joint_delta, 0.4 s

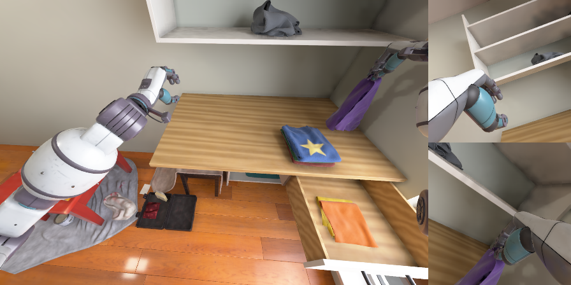R joints 73 48 4 85 34 -72 4, 853 -679 1121, 39 -14 -91, 88 -23 41, 0, tips 21 46 154, 32 62 155, 6 62 153. L joints 63 47 -32 132 0 -55 66, 752 149 1101, 76 -28 -58, -62 -5 -79, 40, tips 21 -27 153, 30 -88 155, 6 -89 154. Torso joints 401. Base. Head 0 46. Camera 228 0 1353, 69 0 -72, 0 -100 0

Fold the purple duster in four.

R546509499524492481517500t504532487i496479490m500493497 L500500500500500500500501t500500500i500500500m500501500 B500500500 E500500
